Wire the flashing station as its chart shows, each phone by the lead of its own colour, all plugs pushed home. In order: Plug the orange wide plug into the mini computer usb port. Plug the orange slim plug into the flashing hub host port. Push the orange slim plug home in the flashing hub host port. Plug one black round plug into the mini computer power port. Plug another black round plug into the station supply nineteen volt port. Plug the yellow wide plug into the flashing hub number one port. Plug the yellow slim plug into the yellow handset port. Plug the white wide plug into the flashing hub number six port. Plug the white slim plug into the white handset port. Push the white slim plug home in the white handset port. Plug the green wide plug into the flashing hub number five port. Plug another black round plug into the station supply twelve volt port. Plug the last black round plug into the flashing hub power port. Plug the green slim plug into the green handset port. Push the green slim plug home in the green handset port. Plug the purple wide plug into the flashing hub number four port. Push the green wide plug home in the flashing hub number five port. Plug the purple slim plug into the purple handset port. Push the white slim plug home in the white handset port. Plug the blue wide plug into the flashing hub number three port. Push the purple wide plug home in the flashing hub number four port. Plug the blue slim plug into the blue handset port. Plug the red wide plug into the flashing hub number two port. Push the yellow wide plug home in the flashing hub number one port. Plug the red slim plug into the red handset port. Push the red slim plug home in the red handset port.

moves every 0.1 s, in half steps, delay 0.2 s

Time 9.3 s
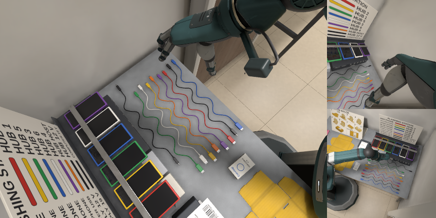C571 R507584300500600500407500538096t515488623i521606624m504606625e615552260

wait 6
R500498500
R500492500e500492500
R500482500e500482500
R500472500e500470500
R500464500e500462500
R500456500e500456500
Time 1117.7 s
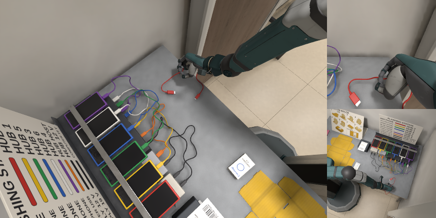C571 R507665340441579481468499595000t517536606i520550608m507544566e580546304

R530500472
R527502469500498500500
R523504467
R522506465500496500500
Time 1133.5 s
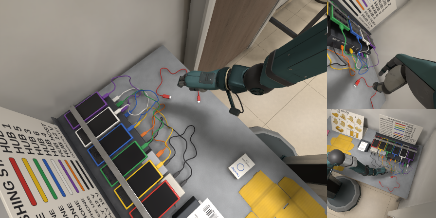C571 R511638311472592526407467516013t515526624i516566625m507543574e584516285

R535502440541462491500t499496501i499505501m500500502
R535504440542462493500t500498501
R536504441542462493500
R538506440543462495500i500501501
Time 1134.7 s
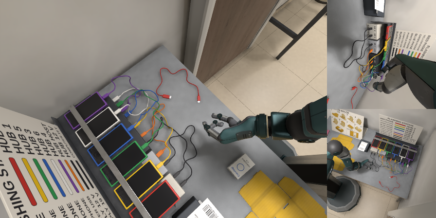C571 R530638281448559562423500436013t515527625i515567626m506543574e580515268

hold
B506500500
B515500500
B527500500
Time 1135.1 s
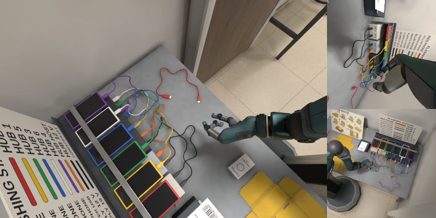C571 R530638281448558562423500436013t515527625i515567626m506543574e579516268

B538500499
B548500499
R498500501 B556500500
B563500500
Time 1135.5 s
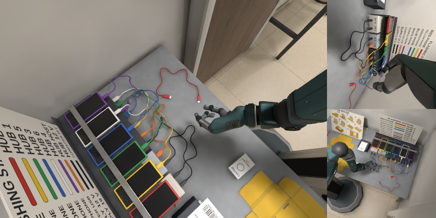C571 R522638290448558562423500436013t515527625i515567626m506543574e573516276

B567500500
B570500500
B571500500
B570500500
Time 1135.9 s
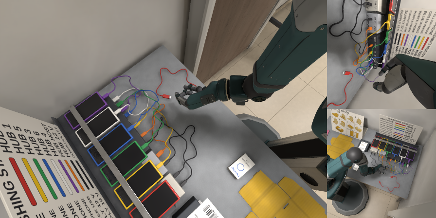C571 R507638307448559562423500436013t515527625i515567626m506543574e557515295

B566500500
B561500500
B555500500
B546500500
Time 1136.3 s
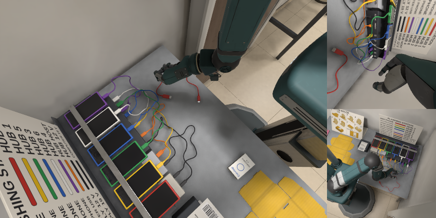C571 R487638331448559562423500436013t515527625i515567626m506543574e539515316

B535500500
B524500500
B513500501
hold
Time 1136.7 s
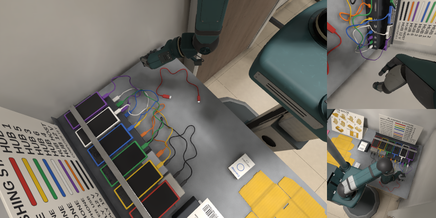C571 R475638345448559562423500436013t515527625i515567626m506543574e526515331

hold
R502498492500498500500 B500500500
R502500453500490500500
R510504419500480500500
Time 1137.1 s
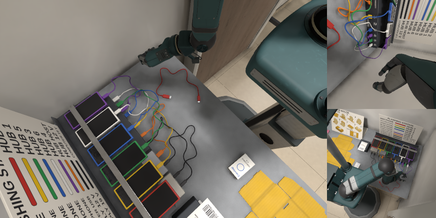C571 R474638346448559562424500436013t515527625i515567626m506543574e524515334

R548518426500482500500
R585538451500488500500
R575572459498490501500
R546602450498486501500
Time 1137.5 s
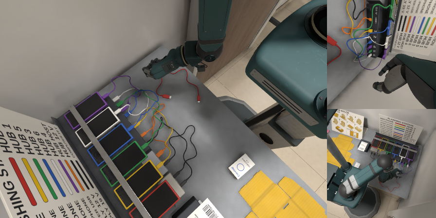C571 R480640333442559557431501428013t515527625i515567626m506543574e523517327

R524618439500484500500
R517612440500484500500
R513570461500488500500
R506526483
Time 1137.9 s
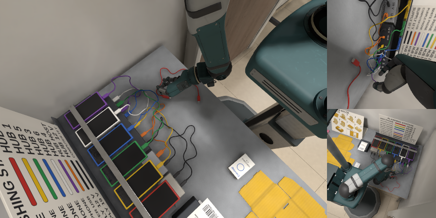C571 R488658324437559551437500423013t515527625i515567626m506543574e514538320

hold
R499500498
hold
hold
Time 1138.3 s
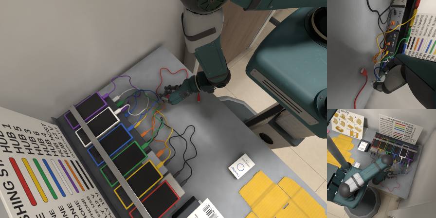C571 R490667319435558548441500420013t515527625i515567626m506543574e512548315

hold
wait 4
R501516497
R503532496
R504538498
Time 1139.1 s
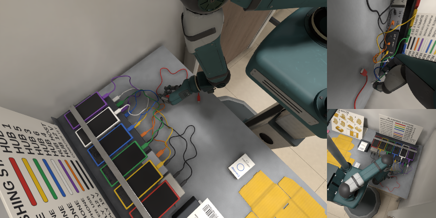C571 R490667319435559548441500420013t515527625i515567626m506543574e512548315

R502532499
R502526499
R502520499
R500518500
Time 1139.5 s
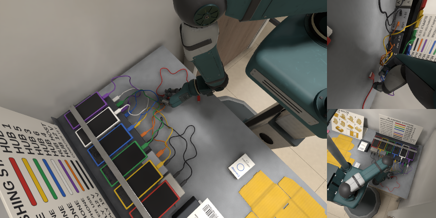C571 R490674319435559548441500419013t515527625i515567626m506543574e511555315

R500516500
hold
R500504500
Rt500506500i500494500
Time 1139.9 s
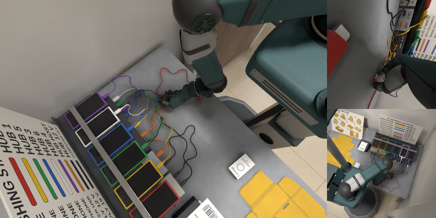C571 R490677319435558548441500419013t515527624i515567626m506543574e511559315

hold
Rt501506500i501493500
Rt501506500i501491499
Rt501505500i502490499
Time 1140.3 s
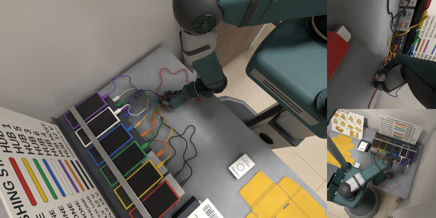C571 R490677319434558548441500419008t514531625i515565626m506543574e511560315

Rt501501499i501493498
Rt501506498i502488497m500500499
Rt501509497i502487496m500500497
hold
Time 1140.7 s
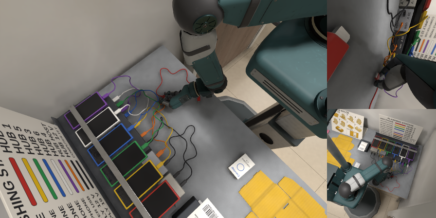C571 R490677318434558548441499419005t514533625i515563627m506543574e511560315

Rm500500497
Rm500500497
Rm500500497
hold
R502502504498502496500m500500497
R500500504488510482500
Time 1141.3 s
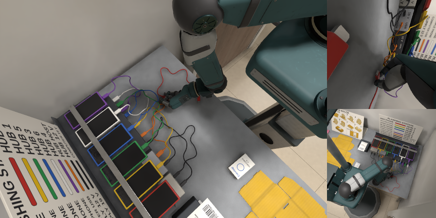C571 R490677318434558548441499419003t515535624i515562627m507544570e511560315

R498498505476520470500
R498496505468528463500m500500498
R499498507466532464500
R499498507466534466500
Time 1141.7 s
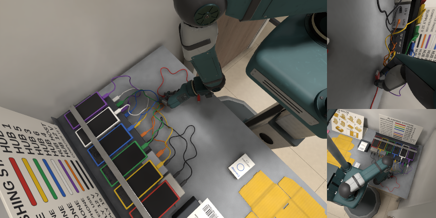C571 R490677318440565547438499422003t515535624i515562627m507544567e511554315

R499500507468538470500
R499500510468540474500
R499502510468542479500
R496502509467544482500t500501500
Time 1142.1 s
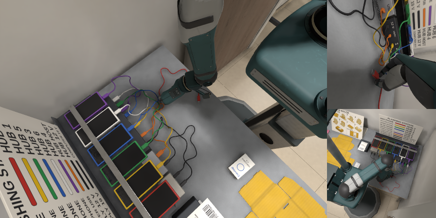C571 R490677319471588537419498441000t515538623i515560626m507544566e513542318

R496500509466546484500i501495499
R497502511468546488500
R497502511468546492500
R497502511468546495500
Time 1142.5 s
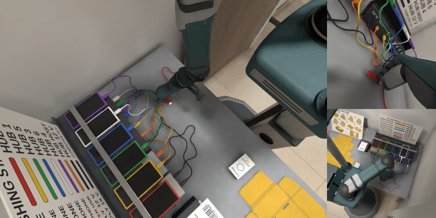C571 R490677319492597521405499468000t515540623i516554624m507544566e514537321

R496502514469548497500
R496502514468548499500
R498502513468548504500
R499502514467546507500
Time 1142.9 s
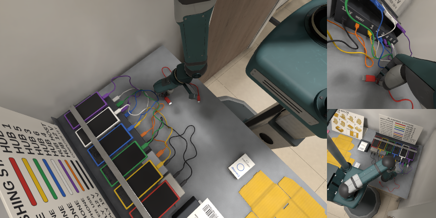C571 R489677320499600499400499500000t515540623i517552624m507544566e514536324

R501502515468546508500
R501504515468544513500
R503504514467544516500
R506506515467542518500
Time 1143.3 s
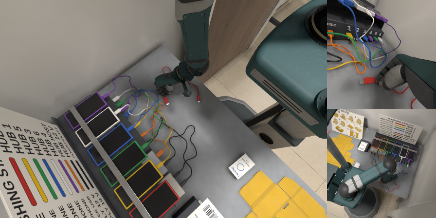C571 R489677321493598480404499529000t515539623i517551624m507544566e513539328

R506508515466540521500
R508510514466538525500
R508510514466534530500
R510512515468532533500
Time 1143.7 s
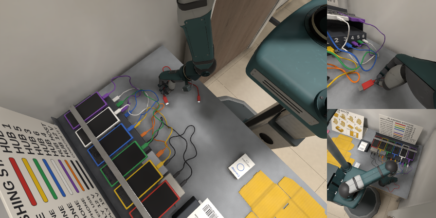C571 R489677323474589463418500557000t516539623i517551624m507544566e512546331

R510514515467530536500
R512514514467526539500
R512514514469522540500
R509514513481514528500
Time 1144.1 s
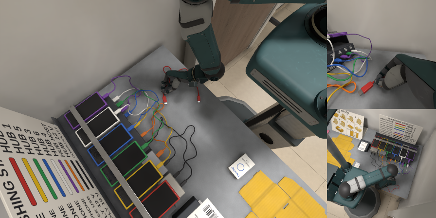C571 R490677325444568452435500576000t517539623i517551624m507544566e511561333

R508514510492506514500
Rt498504499
hold
hold
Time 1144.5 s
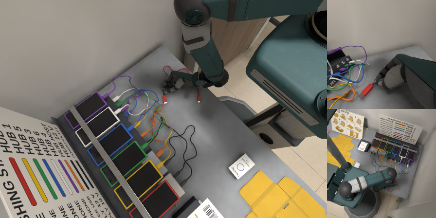C571 R490678327427547450444500583000t518537624i518549623m507544566e512575334

Rt498509497i500497498
Rt499515495i501491496
Rt499516494i501489495m500501498
Rt499516494
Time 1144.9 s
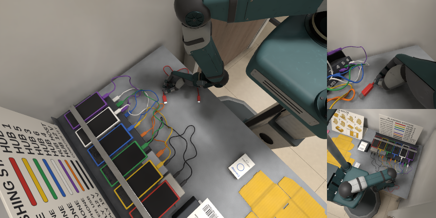C571 R491678327426546450444500583000t518538624i518549623m507544566e512575334

Rm500501498
hold
R507508505m500500499
R507500505t499516494
R510492506
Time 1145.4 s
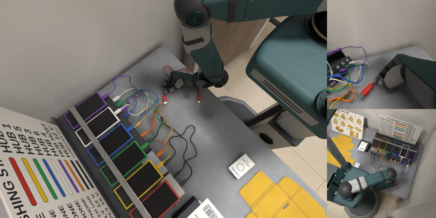C571 R490678327426546450444500583000t518538624i517548623m507545563e512575334

R511486508501502497500
R506480506
R500472500t500508497i501495498m500500502
R497464499t499496500i499508501m500499507
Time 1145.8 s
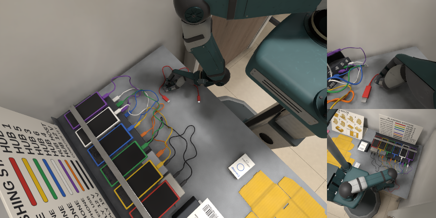C571 R492676328427547451445501583000t516540623i517549623m507545563e512574335

R497458499t499488501i498516502m500499506
R497450504t499487501i498516501m500499508
R500424516501504502500i499511501
R500396530501508502500m500499504
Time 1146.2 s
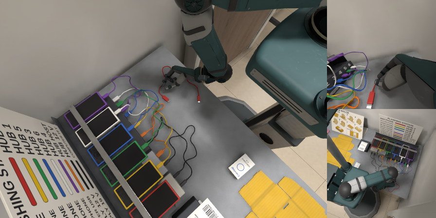C571 R491669328427547451445500583002t515534624i516559625m507544569e511567335

R497378540506508499500m499500502
R493380541513504495500
R478410526529494491500
R463448511542482486500
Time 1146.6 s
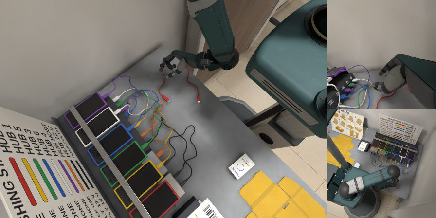C571 R491647335425549456449498586013t515527624i515566625m506543574e513547339

R457476505549476482500
R462488502549474482500
R469492506549474482500
R474494507551472481500
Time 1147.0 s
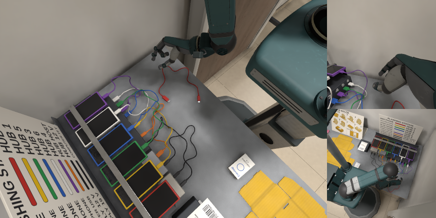C571 R485638337434566464439482578013t515527624i516566625m506543574e520525340

R478496510551472481500
R482496510549472482500
R486496508548470483500
R487496505548470483500
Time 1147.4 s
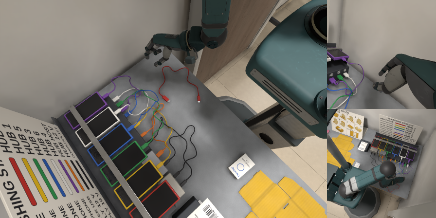C571 R480638340451586482421466552013t515527624i516566625m506543574e524516339

R489498504548468483500
R490498503547466481500
R490498503547466481500
R490498503546466484500
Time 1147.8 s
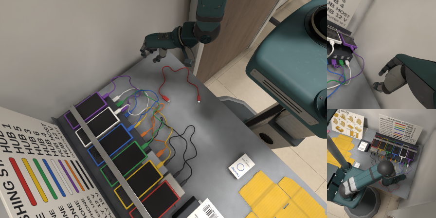C571 R478638342464593504409464521013t515527624i516566625m506543574e528511337

R490500503544464485500
R492502502544464485500
R492502502544462485500
R492500502544462485500
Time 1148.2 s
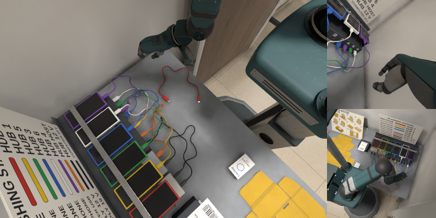C571 R476638344472592526404474487013t515527624i516566625m506543574e530508336

R493500504543462483500
R495502503540464485500
R496502502525476491500
hold
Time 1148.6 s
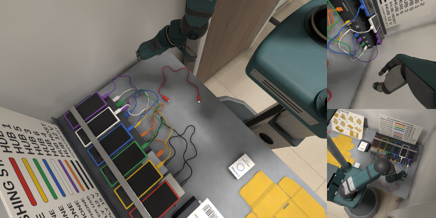C571 R475638345472584547410494456013t515527624i516566625m506543574e531507334

hold
R500500500500500500500
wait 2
B494500500
B485500500
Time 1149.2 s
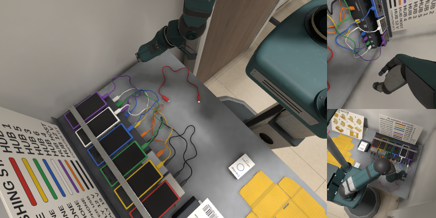C571 R474638345470581551414500449013t515527624i516566625m506543574e531506334

B473500500
B462500500
B452500500
B444500500
